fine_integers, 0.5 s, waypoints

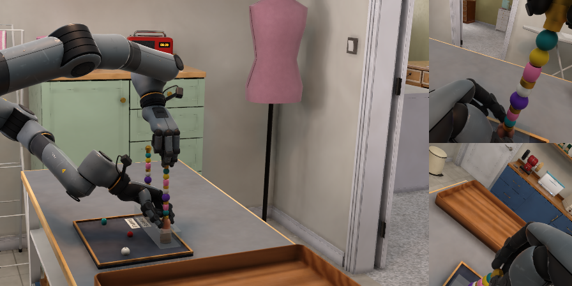R 623 -92 229, 0 0 -100, 1 -100 0, 8, tips 16 34 123, 25 59 124, 6 59 125, -13 41 58. L 621 -84 64, 29 -65 -70, -85 -51 12, 10, tips 17 -28 124, 25 -63 125, 6 -45 64, -14 -43 56. Base. Camera 78 -1494 640, 42 88 -23, 90 -43 4
62325,-9163,22928,-31398,-117,71,803,1642,3447,12290,2459,5904,12426,560,5897,12451,-1338,4120,5783,62117,-8434,6365,22280,-11925,8352,966,1701,-2787,12352,2496,-6316,12512,560,-4491,6374,-1354,-4257,5633,0,0,0

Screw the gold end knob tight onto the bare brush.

62249,-9284,22881,-30220,8558,187,0,1844,4744,11890,2359,5199,12221,560,5195,12152,-1341,4241,5639,62116,-8442,6362,22278,-11922,8350,0,2051,-3890,12128,2393,-5286,12197,560,-4500,6374,-1343,-4261,5624,-2,2,1
